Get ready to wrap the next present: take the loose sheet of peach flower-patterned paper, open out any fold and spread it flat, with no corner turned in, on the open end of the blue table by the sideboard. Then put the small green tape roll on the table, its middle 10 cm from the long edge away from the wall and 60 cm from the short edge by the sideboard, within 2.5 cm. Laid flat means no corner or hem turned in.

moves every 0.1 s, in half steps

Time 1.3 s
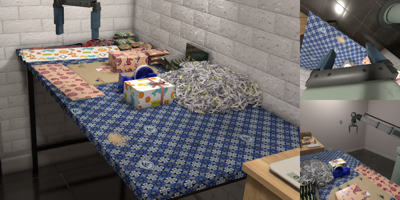C523 R454572522500600500404500529094e431523530

R500500500500500500460
R496506515500496500460
R492514537500488500460
R486522560500484500500
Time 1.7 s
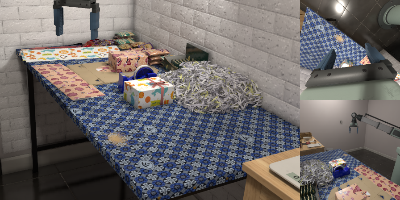C523 R452574527500600500403500524087e430525533

R482530582500484500460
R479536595500484500460
R477538598500482500460
R475538600500482500465
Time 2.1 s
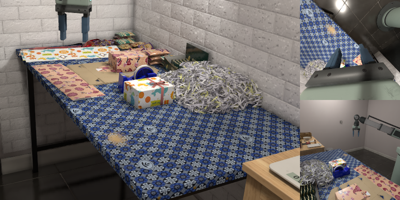C523 R448581545500600500401500513056e425532551

R475538600500484500500
R477538601502484501500
R478538600503484500500
R479538602501482498500
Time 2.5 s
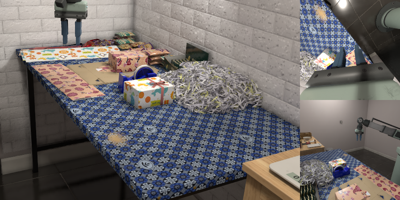C523 R443589567500600500400500501030e419539570

R477536598500482500500
R477536598500484500500
R478536597500484500500
R477538601502484501500
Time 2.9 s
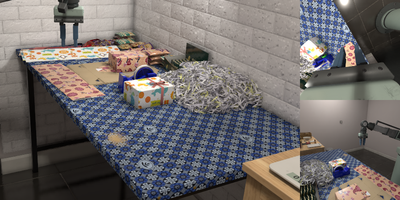C523 R437599591500600499401500486030e413547589

R478538600502484501500
R477538601501482498500
R477538601501482498500
R478538597502484501500
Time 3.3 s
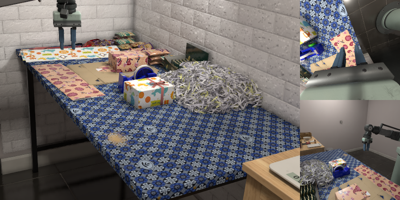C523 R431607613500600500404500473030e408554607

R478538600502484501500
R477538598500484500500
R475536600500484500500
R477538601500482500500
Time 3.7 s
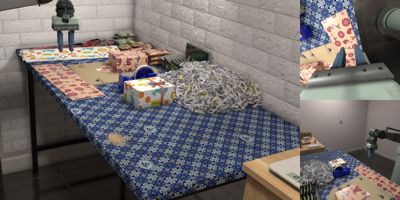C523 R426615635500600499408500462030e403561626

R479540598503482500500
R478548594503484500500
R479558585500484500500
R483576571500486500500
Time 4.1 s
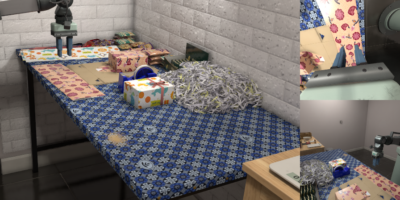C523 R421627655500600499413500450030e399570643

R488592554502488501500
R493592532502492501500
R496584518
R499568504
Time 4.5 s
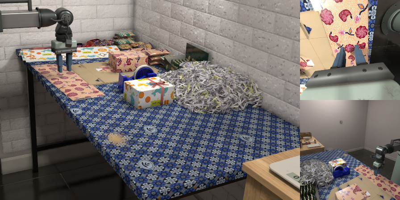C523 R420646661499600500416499446030e397587650

R500548500
R500528500
R500510500
hold
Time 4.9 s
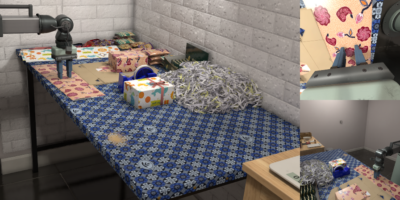C523 R420651661500600500416500446030e397593650

hold
R500502500
R500506500
R500508500
R500508500
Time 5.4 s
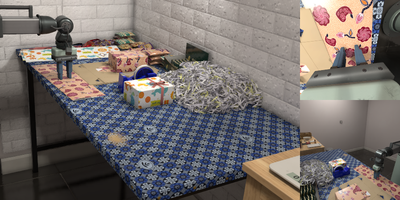C523 R420653661500600500416500446030e397594650

R500508500
R500510500
R500510500
R500508500
R500500500
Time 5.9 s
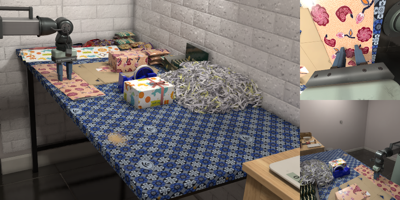C523 R420654661500600500416500446030e397595650

hold
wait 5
R500502500
R503504492
R506504479
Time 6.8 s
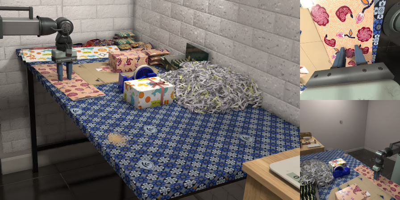C523 R420654660500600500416500446030e398595650

R512504461
R519504446500502500500
R526504431
R534506417498504499500
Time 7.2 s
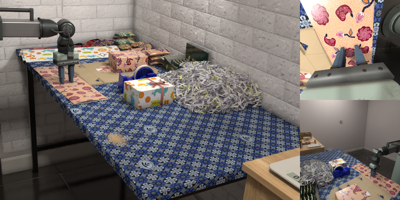C523 R424654650500600501415500447030e401595640

R540506407498504499500
R544504405500504500500
R547504404
R547506407498502499500
